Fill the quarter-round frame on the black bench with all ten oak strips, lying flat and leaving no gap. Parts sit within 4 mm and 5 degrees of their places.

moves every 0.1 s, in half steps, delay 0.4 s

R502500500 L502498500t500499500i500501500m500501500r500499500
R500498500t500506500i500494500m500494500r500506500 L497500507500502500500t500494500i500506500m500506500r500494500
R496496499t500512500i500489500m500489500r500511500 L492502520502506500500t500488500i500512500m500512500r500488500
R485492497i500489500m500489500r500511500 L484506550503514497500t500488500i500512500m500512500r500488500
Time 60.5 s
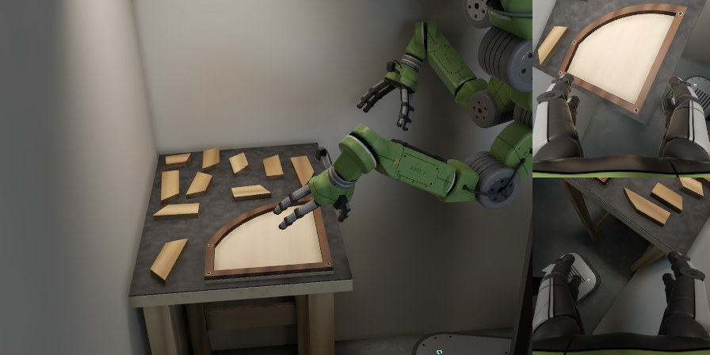C529 R570691679448578465435491576126t518426647i518574647m482574647r482426647e634671637 L511692553460582541588521543126t518574647i518426647m482426647r482574647e604672546

R470486494t500509499i500489499m500489499r500511499 L480510586505524493500t500491500i500511500m500511500r500489500
R455482491t500506500i500489500m500489500r500511500 L495514608504532491500t500494500i500511500m500511500r500489500
R444480486t500505500i500489500m500489500r500511500 L522514612506536490500t500495500i500511500m500511500r500489500
R432480480t500506500i500488500m500488500r500512500 L546514609506538490500t500495500i500511500m500511500r500489500
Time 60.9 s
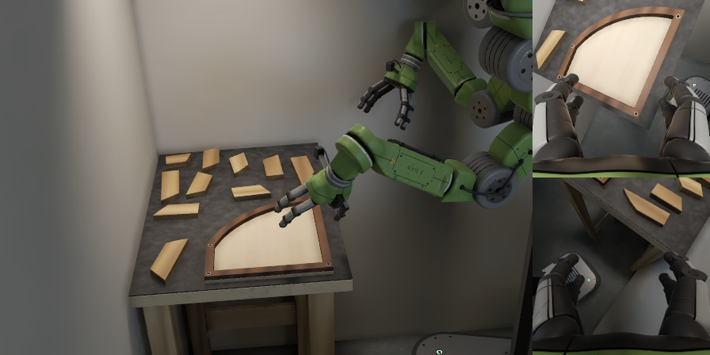C529 R569691679448578465435491576115t518435647i518566647m482566647r482434647e634671637 L510692557462582543589520540115t518565647i518435647m482435647r482565647e603671546

R425480473t500507500i500489500m500489500r500511500 L558514606506538490500t500494500i500511500m500511500r500489500
R415480467t500508500i500489500m500489500r500511500 L564514607506538489500t500493500i500511500m500511500r500489500
R408482463t500508500i500495500m500495500r500505500e476510520 L566516606504538489500t500492500i500510500m500510500r500490500e494504518
R404482462t500508500i500495500m500495500r500505500 L570516604504536489500t500491500i500505500m500505500r500495500
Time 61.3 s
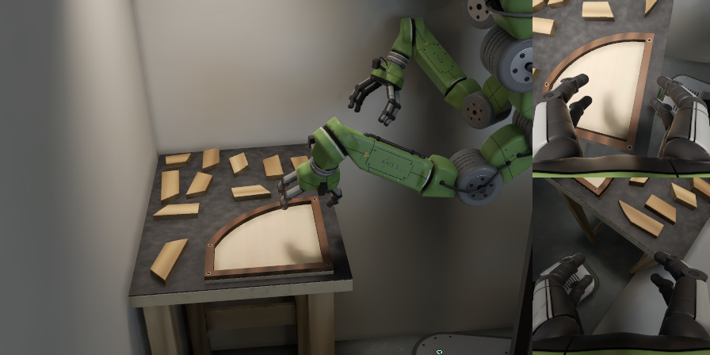C529 R558687676449579465435492576094t518443647i518553647m482553647r482447647e632674643 L511695580480582553598512518093t518557647i518448647m482448647r482552647e597670547

R401482460t500509500i500496500m500496500r500504500 L575516602504532489500t500491500i500503500m500503500r500497500
R404482463t500499500i500499500m500499500r500501500 L581514601503522493500t500501500
R409480467500498502500t500509499i500483497m500483497r500517497 L587514600501512496500t500492499i500517497m500517497r500483497
R418480471505486497500t500502500i500498500m500498500r500502500 L589514599t500498500i500501500m500501500r500499500
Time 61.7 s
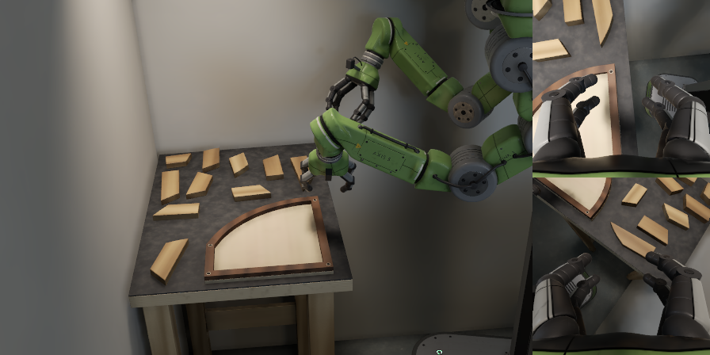C529 R539684669449579465435491576074t518452647i518542647m482542647r482458647e624676650 L525699603502582557599505491072t518548647i518460647m482460647r482540647e596670551

R427480475512470489500t500505500e395464525 L589514599t500496500e517504502
R435478481521454483500e388436522 L585516598t500499500e518518508
R442476488528442480500 L578516598
R453474492533436481500 L572512595
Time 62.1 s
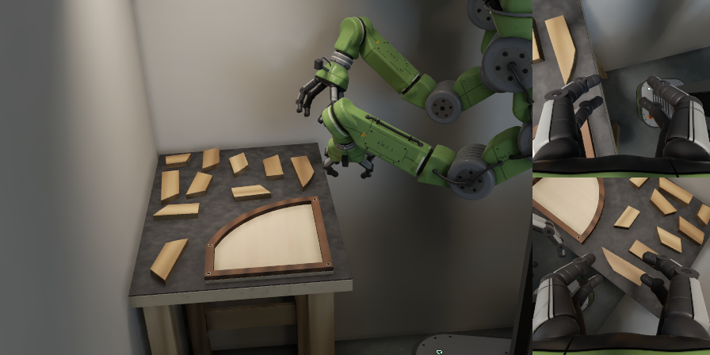C529 R518680661450579464433492574058t518459646i518534646m482534646r482466646e609674655 L543702625513581556597500477057t518541647i518468646m482468646r482532646e599671554

R463472492537432484500i500501500m500501500r500499500 L567512592t500499500
R472472494541430489500 L554510572
R477474497542430495500 L534504544
R491474506543430501500 L517500521
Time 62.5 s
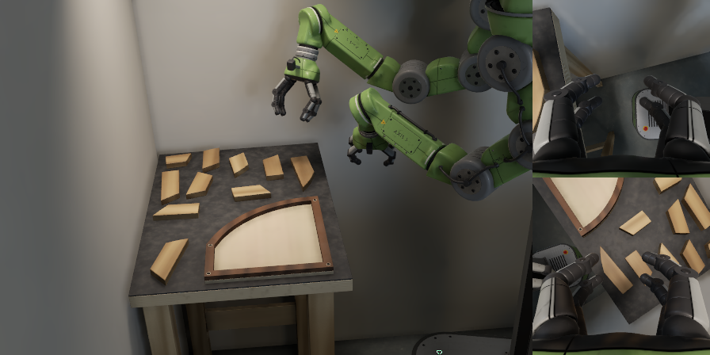C529 R504676658476591465410493543060t518461647i518537647m482537647r482463647e587659659 L560706647514582556597500477060t518539647i518462647m482462647r482538647e603674557

R512472518542430505500
R540470532541430510500e557476478 L504498499e500502500
R567468547538430516500e591508486
R582468556535434519500
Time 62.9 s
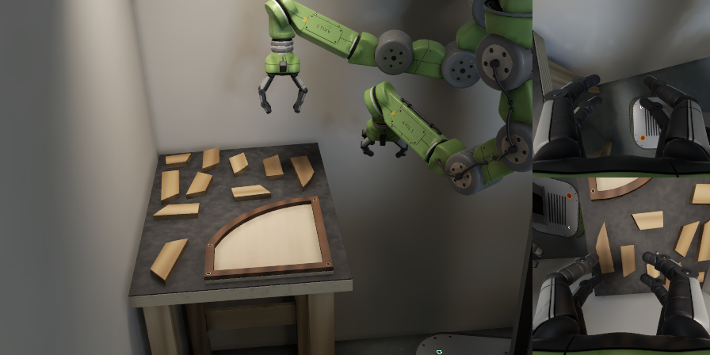C529 R498671658496599487401494490060t518461647i518538647m482538647r482462647e573637655 L569708661514581557597500477060t518538647i518462647m482462647r482538647e602674562

R580472556529440520500
R573472552525442521500
R564478548522442524500
R552480540518442527500
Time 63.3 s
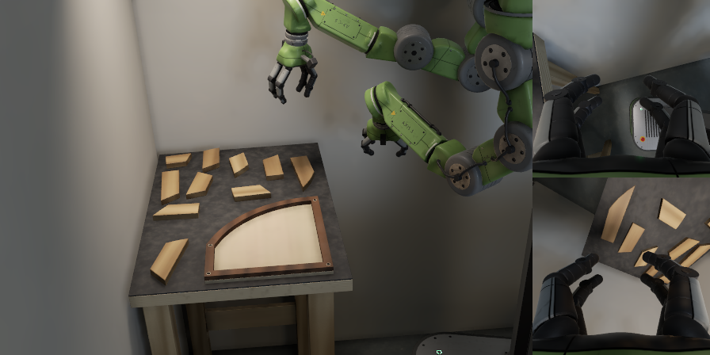C529 R508664667485598513420496440060t518462647i518538647m482538647r482462647e584632650 L570708661514581557597500477060t518538647i518462647m482462647r482538647e602675563

R538488525513456522500
R523494509509476512500
R509498502503490503500
Re481526508
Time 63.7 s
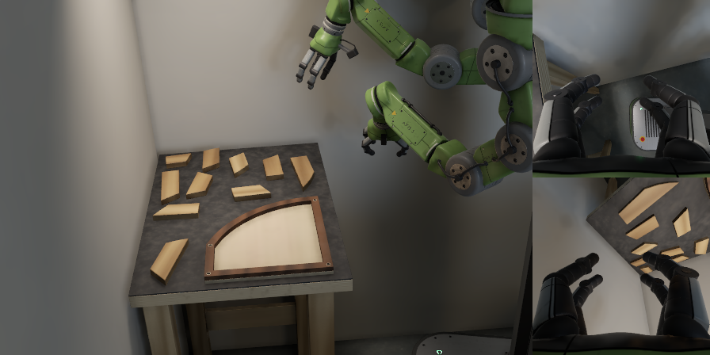C529 R522658679460590518455498411060t518462647i518538647m482538647r482462647e603647651 L570708662514581557597500477060t518538647i518462647m482462647r482538647e602675563

R502498498500500500500
hold
hold
R503498497
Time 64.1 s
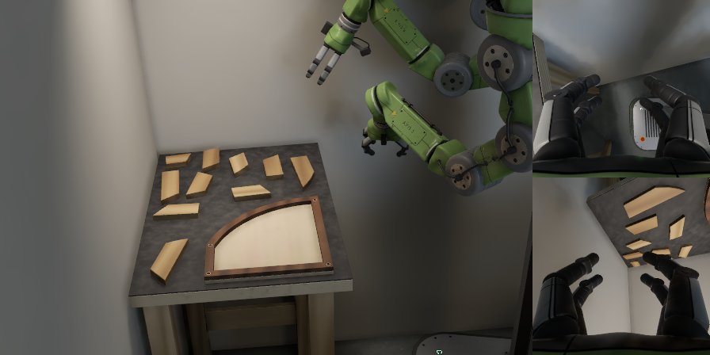C529 R525657681450585515472500404060t518462647i518538647m482538647r482462647e611653652 L570708661514581557597500477060t518538647i518462647m482462647r482538647e602675563

hold
hold
R503498495 L502498498
hold
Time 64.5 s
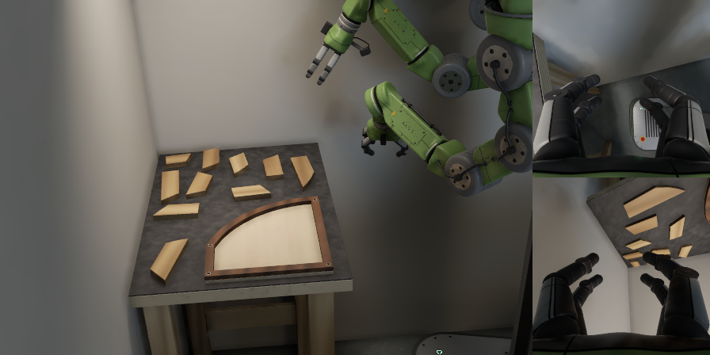C529 R525657681450585515472500404060t518462647i518538647m482538647r482462647e611654652 L570708662514581557597500477060t518538647i518462647m482462647r482538647e602675563

hold
hold
B502498503
B509492513
B519483527
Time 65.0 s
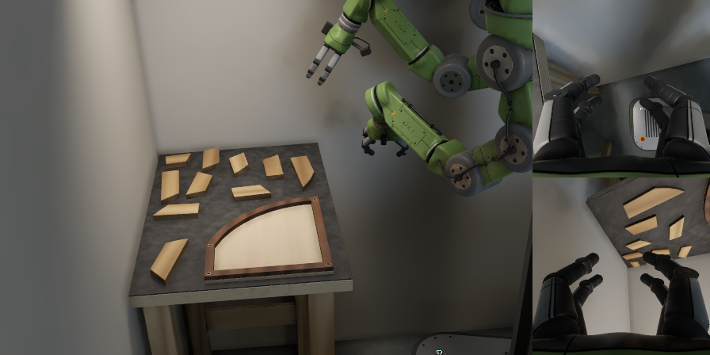C529 R525657681450585515471500404060t518462647i518538647m482538647r482462647e611654652 L570708661514581557597500477060t518538647i518462647m482462647r482538647e602675563

L496502503 B529474542
B537467553
B543462560
B546460564
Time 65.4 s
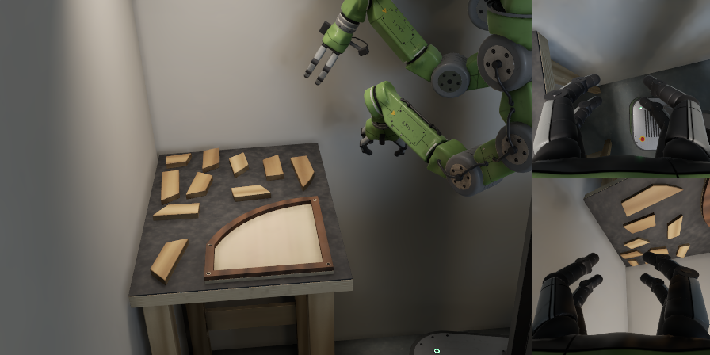C529 R522656679449585514474500403060t518462647i518538647m482538647r482462647e609654653 L567707661512581558598500480060t518538647i518462647m482462647r482538647e601675564

B545461565
B542464560
B536469552
B528476540
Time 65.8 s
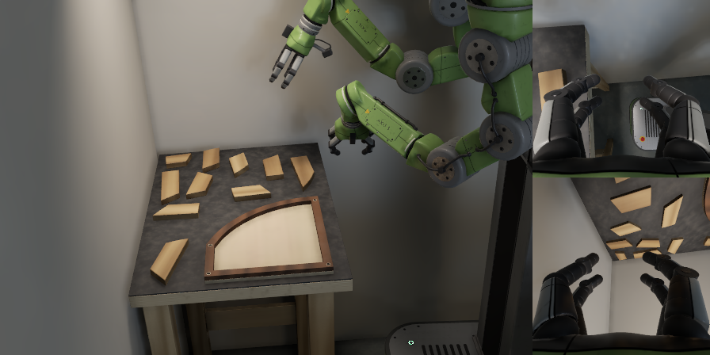C529 R494656677448585505490500400060t518462647i518538647m482538647r482462647e587654663 L542708666502581559600500496060t518538647i518462647m482462647r482538647e593675574

B518484527
B508492512
hold
hold
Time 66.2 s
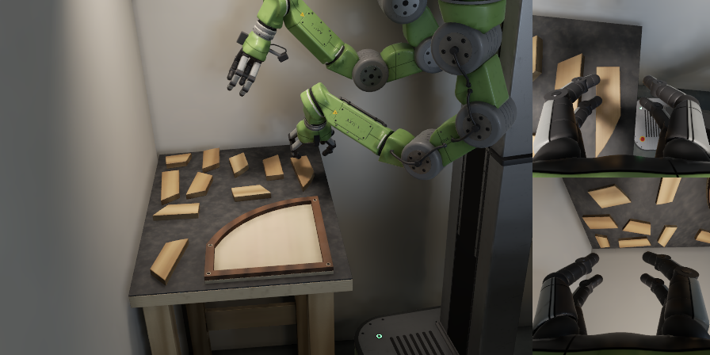C529 R466657668448585496507500400060t518462647i518538647m482538647r482462647e560654671 L515708666493581558599499513060t518538647i518462647m482462647r482538647e582675584

hold
hold
hold
hold
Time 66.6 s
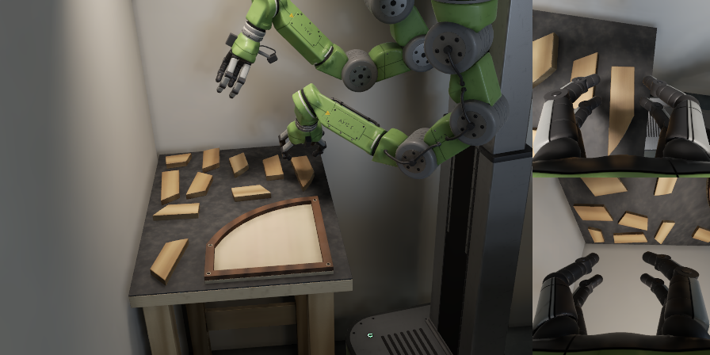C529 R462656666448585494511500401060t518462647i518538647m482538647r482462647e553654672 L511708665491581558599500516060t518538647i518462647m482462647r482538647e579675586

hold
hold
hold
R497498526500506500500e487506506 L504500499e500498500
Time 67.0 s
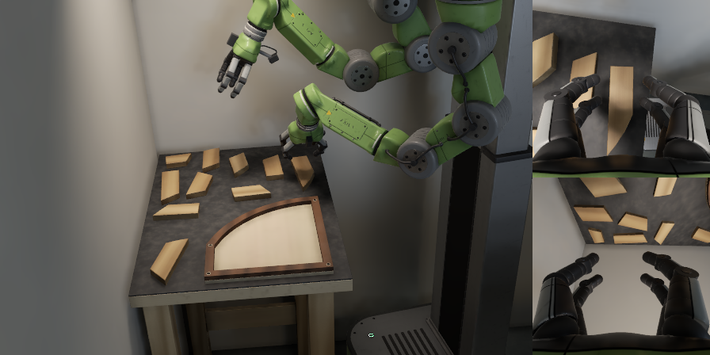C529 R462657666448585494511500401060t518462647i518538647m482538647r482462647e552654672 L511708665491581558599500516060t518538647i518462647m482462647r482538647e579675586

R487498557500510500500e475512514 L504502499e502500498
R483498568500512500500e470512517 L502504498e502500498
R484498562500512500500 L502504500
R493498539 L504500501
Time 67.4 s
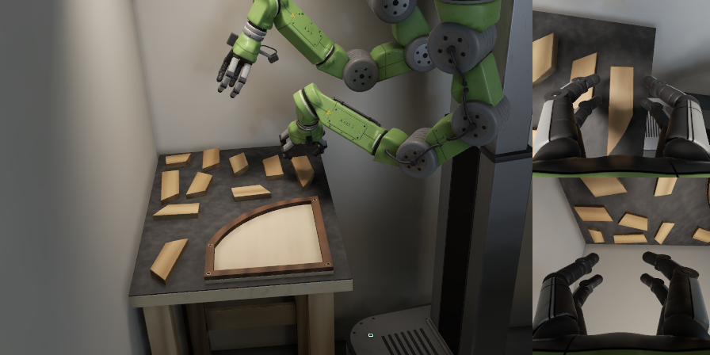C529 R462656666448585494510500401060t518462647i518538647m482538647r482462647e552654672 L511708665490581558599500516060t518538647i518462647m482462647r482538647e579675586

hold
hold
hold
hold
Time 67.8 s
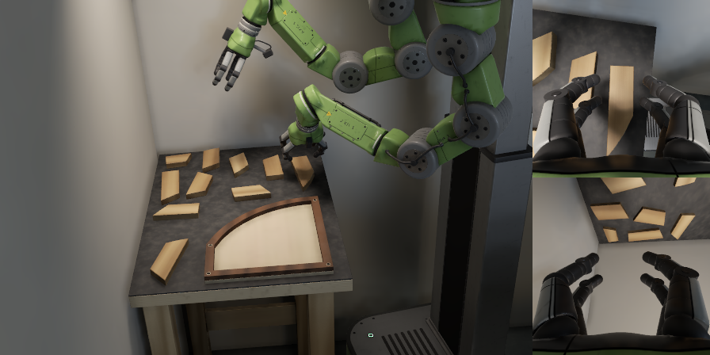C529 R458656680448585498502499400060t518462647i518538647m482538647r482462647e547656675 L511709665491581558599500517060t518538647i518462647m482462647r482538647e579675586

hold
R500498500 L500500500
R500498500
hold
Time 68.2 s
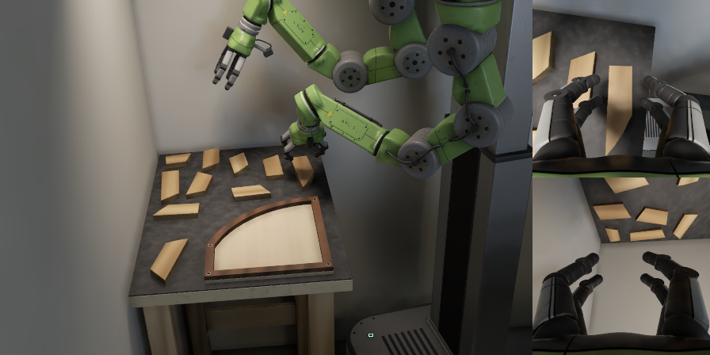C529 R459656681448585499502500400060t518462647i518538647m482538647r482462647e547656676 L511709665490581558599500517060t518538647i518462647m482462647r482538647e579675586

hold
L502508498e503492496
L501520496e505496497
L501538496502500502500
R502500498 L502548498t500497500i500503500m500503500r500497500
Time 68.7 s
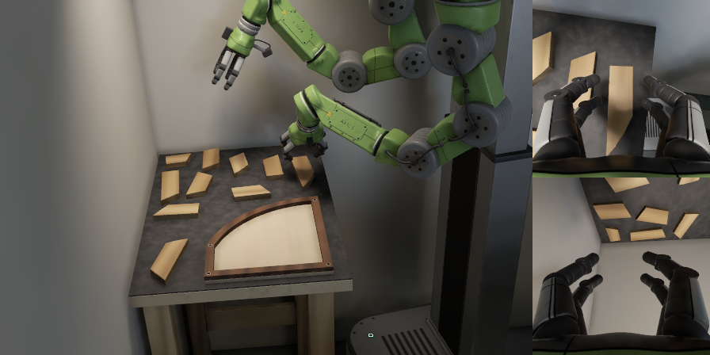C529 R458656681448585499502500400060t518462647i518538647m482538647r482462647e546656676 L511709665491581558599500517060t518538647i518462647m482462647r482538647e579675586

L502538498t500492500i500509500m500509500r500491500
L502522498t500488500i500512500m500512500r500488500
L502508498500500500500t500488500i500512500m500512500r500488500
Lt500497499i500505498m500506498r500494498
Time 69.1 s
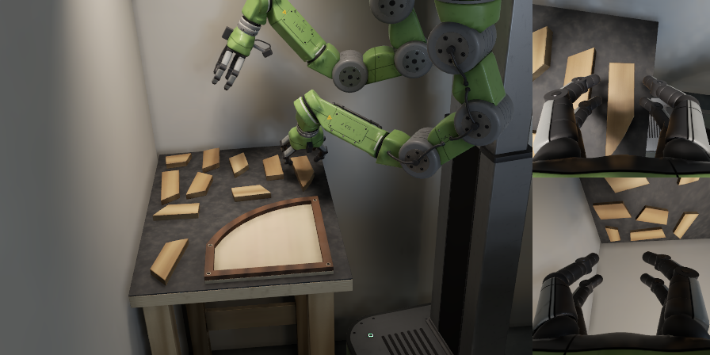C529 R458656681448585499502500400060t518462647i518538647m482538647r482462647e547656676 L511714665490581558599500516060t518538647i518462647m482462647r482538647e580675585

Lt500490496i500518494m500521493r500478493
Lt500479490i500533484m500539483r500461483
Lt500471486i500540477m500549474r500451474
Lt500479489i500528483r500452474
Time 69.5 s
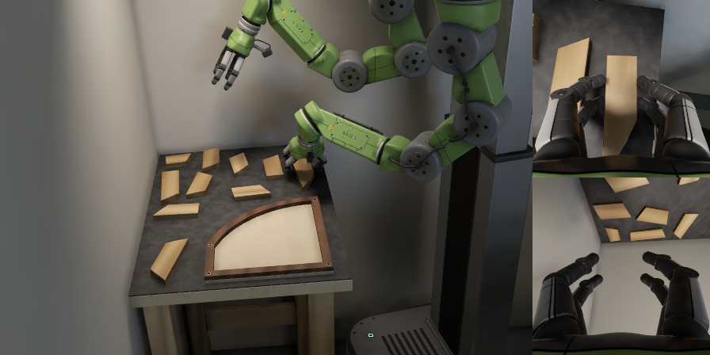C529 R458656681448585499502500400060t518462647i518538647m482538647r482462647e547655676 L511719665490581558599500516039t518527647i518472647m482469647r482531647e581676585

Lt500492497i500510496m500544478r500456478
Lt500499500i500501501m500536485r500464485
Lt500506503i500493505m500527491r500473491
Lt500512504i500485506m500517495r500483495
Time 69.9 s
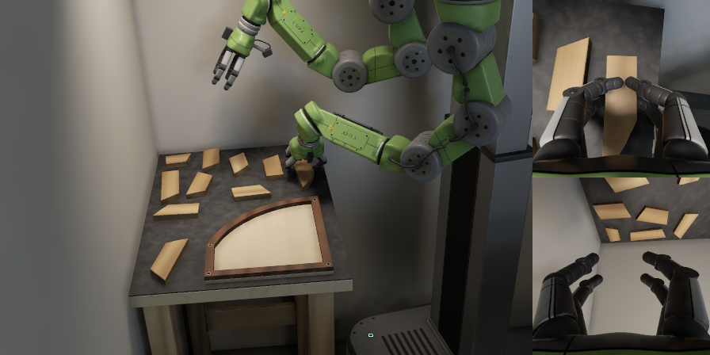C529 R458656681448585499502500400060t518462647i518538647m482538647r482462647e547656676 L511720665490581558599500516000t518509639i518499636m482471646r482529646e581676585

Lt500517505i500477508m500507499r500493499
Lt500507502i500490503m500517495r500483495
Lt500490496i500512494m500532488r500468488
Lt500474488i500533481m500547476r500454476
Lt500476489i500531482m500548475r500452475
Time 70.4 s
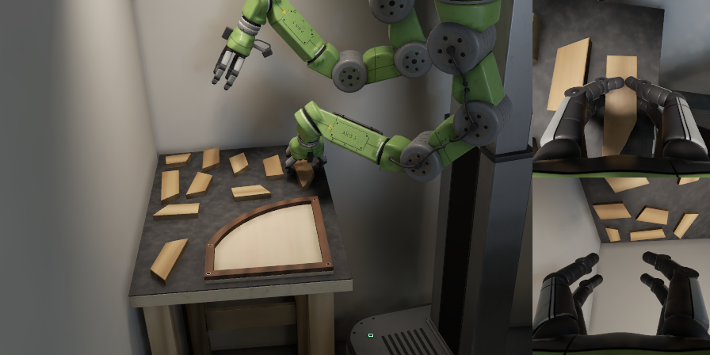C529 R458656681448585499502500400060t518462647i518538647m482538647r482462647e547656676 L511720665490581558599500516005t518515642i518494640m482470646r482530646e581676585

Lt500487494i500518490
Lt500496498i500505498m500540482r500460482
Lt500503501i500497502m500532488r500468488
L502490498t500509503i500489505m500522493r500478493
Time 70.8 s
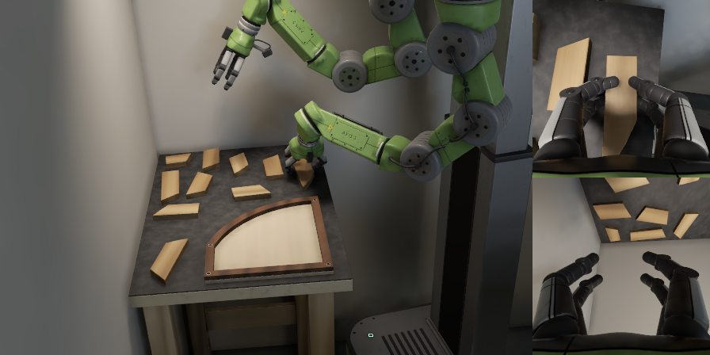C529 R458656681448585499502500400060t518462647i518538647m482538647r482462647e547656676 L511720665490581558599500516000t518512640i518495638m482470646r482529646e581676585

L502476498t500515505i500480508m500512498r500488498
L501456494500504500500r500488498
L496438487500512500500t500497499i500504498m500528491r500473491
L484442466500530500500t500479490i500527484m500544479r500456479
L471468440498554498500t500475488i500534480m500548475r500452475
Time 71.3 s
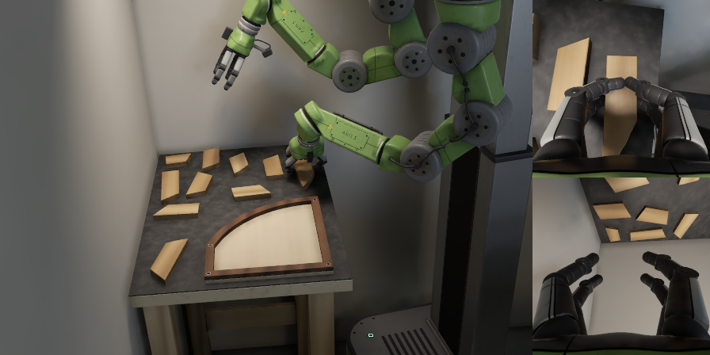C529 R458656681448585499502500400060t518462647i518538647m482538647r482462647e547656676 L511719665490581558599500516000t518512641i518496638m482470646r482530646e581676585

L458488421499574496500t500483492i500522487m500548475r500452475
L452498410499584496500t500494498i500508497m500543479r500456479
L451498405498588498500t500500501i500500502m500535486r500464486
L451498405496588497500t500507503i500492505m500526491r500474491
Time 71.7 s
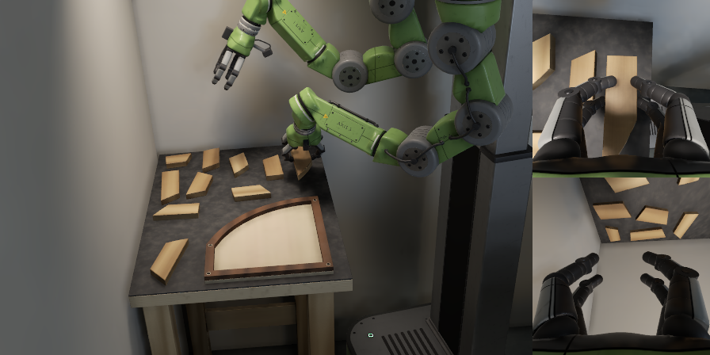C529 R458656681448585499502500400060t518462647i518538647m482538647r482462647e547656676 L510708661496581559600500505007t518515641i518492639m482471646r482530646e577673586

L452496408496588499500t500513504i500483507m500516496r500483496
L454496410496588499500t500518505i500476508m500506499r500494499e385402519
L456498410496588499500t500506501i500492502m500518495r500482495e394406521
L458496409496588501500t500487495i500516492m500534487r500466487
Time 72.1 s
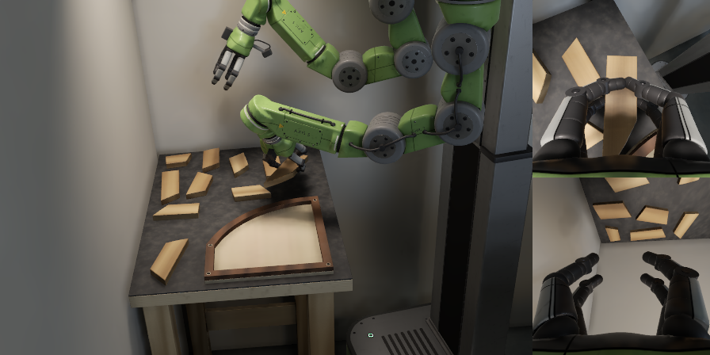C529 R458656681448585499502500400060t518462647i518538647m482538647r482462647e547656676 L501707643532581550586498449000t518510640i518499637m482471646r482529646e555663589

L460498407494588501500t500472487i500536479m500548475r500452475
L458494409494588501500t500477489i500530482m500548474
L460496409496588501500t500489495i500515492m500548475r500453475
L462498409495588503500t500496499i500505499m500541482r500459482
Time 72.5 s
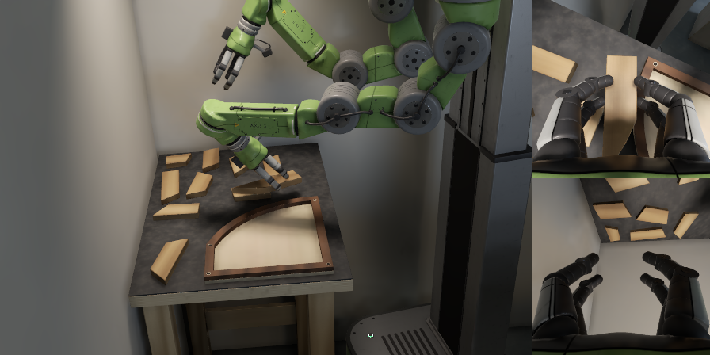C529 R458656681448585499502500400060t518462647i518538647m482538647r482462647e547655676 L491707623556581519537496407030t518526645i518480644m482469646r482530646e530644593

L464498408495590503500t500503502i500497503m500532488r500468488
L464498408495590503500t500509503i500489505m500523493r500477493
L464500408497588506500t500515505i500480507m500513497r500487497e561596481
L466500408497586504500t500512504i500483506m500512497r500488497
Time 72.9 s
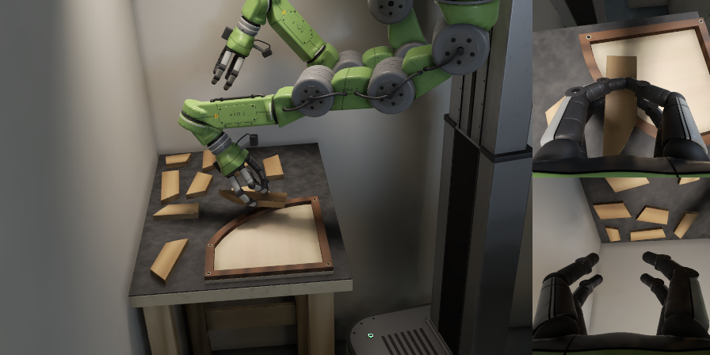C529 R458656681448585499502500400060t518462647i518538647m482538647r482462647e547656676 L481707602556580479473494404000t518509639i518499635m482471646r482529646e519637596

L468502411495582503500t500496499i500504498m500528490r500472490
L473508418495574503500t500478490i500528485m500544479r500456479e565578465
L478510435497560504500t500475488i500533481m500548475r500452475
L487510463497536504500t500484492i500522487
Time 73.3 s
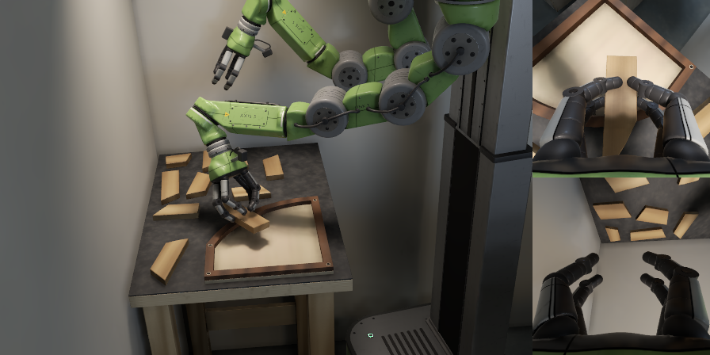C529 R458656681448585499502500400060t518462647i518538647m482538647r482462647e547656676 L471707582529581449421491440011t518518642i518490641m482470646r482530646e528652594

L497508483498516502500t500493497i500509496m500544479r500456479
L501502494498506502500t500499500i500500501m500536485r500464485
Lt500506502i500492504m500527491r500473491
Lt500513505i500484507m500517496r500483496
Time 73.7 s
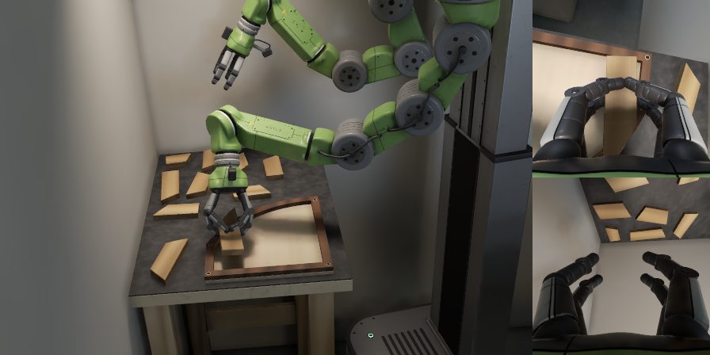C529 R458656681448585499502500400060t518462647i518538647m482538647r482462647e547655676 L464709565498581441401489489000t518509639i518499636m482471646r482529646e541668587

Lt500518505i500476508m500507499r500493499
L504502499t500505502i500493503m500520495r500481495
L505506497t500486494i500517491m500536485r500464485
L505512497t500473487i500536478m500548474r500452474
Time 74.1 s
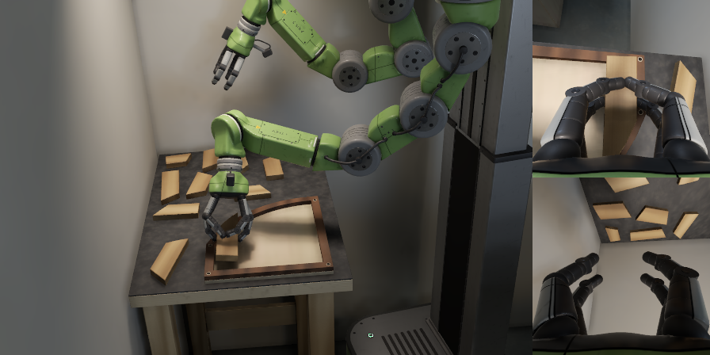C529 R458656681448585499502500400060t518462647i518538647m482538647r482462647e547655676 L463710563493580440401488496000t518511640i518497638m482470646r482529646e543671586

L505518497t500478489i500530481
L502524498t500491496i500513493m500546476r500454476
L502524498t500497499i500504499m500540482r500460482
L500518498502500502500t500503502i500496503m500531489r500468488
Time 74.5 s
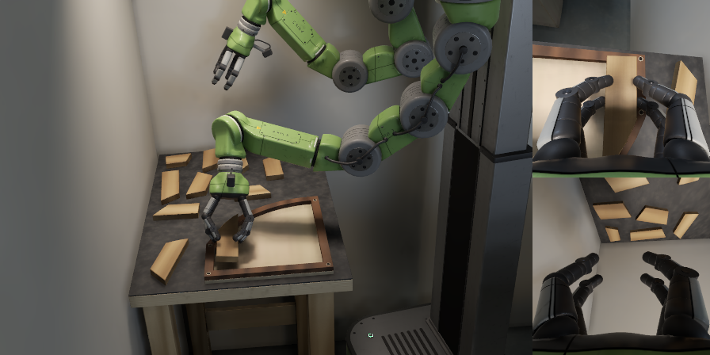C529 R458656681448585499502500400060t518462647i518538647m482538647r482462647e547655676 L463710563492580440401488496018t518520643i518485643m482470646r482530646e543671586

L496508497t500510504i500488506m500522494r500478494
L495500495t500515505i500480508m500512498r500488498
L491500494t500514505i500481507m500510498r500492499
L489500494t500508502m500512497r500491498
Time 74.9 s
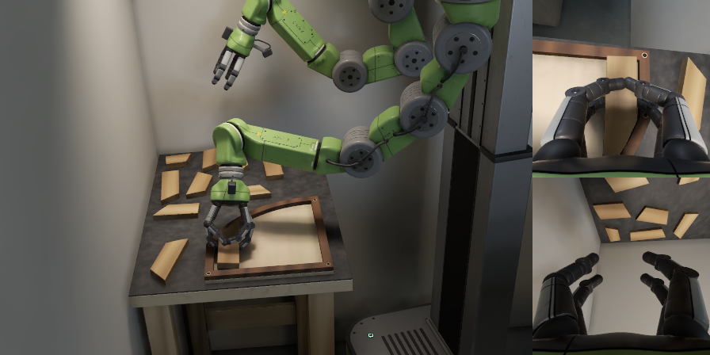C529 R458656681448585499502500400060t518462647i518538647m482538647r482462647e547655676 L463715562493580440401488496000t518510639i518499636m482471646r482529646e544672586

L493502495t500507502i500490502m500507499r500499500
L495502495t500510502i500487502m500501500r500507502
L495502495t500511501i500486501m500499500r500511502
L493502497r500514503
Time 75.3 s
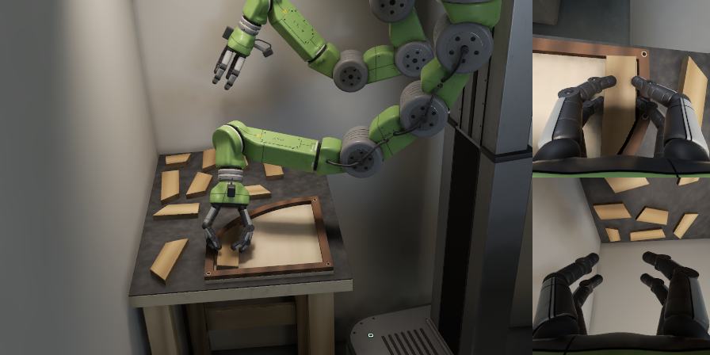C529 R458656681448585499502500400060t518462647i518538647m482538647r482462647e547655676 L462716562492580441401487496025t518523644i518482644m482467647r482527645e543671586

L491502496t500503500i500495500r500517502
L491500496r500520503
L493502497m500504499r500523503
L496502497r500515501
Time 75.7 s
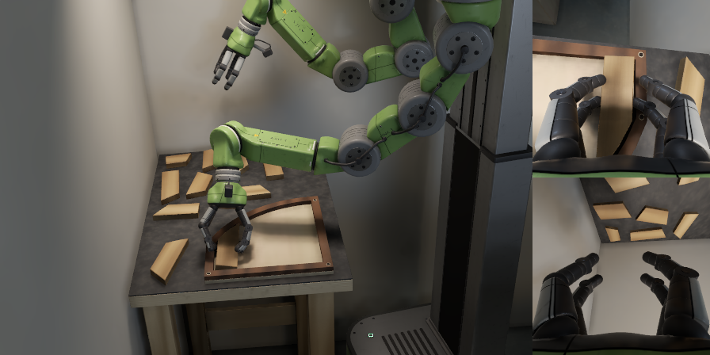C529 R458656681448585499502500400060t518462647i518538647m482538647r482462647e547655676 L461716562492580441401487496049t518534647i518469646m482462647r482524644e542671585

Lm500503500r500504500
Lr500494500
Lm500505500r500491500
Lm500505500
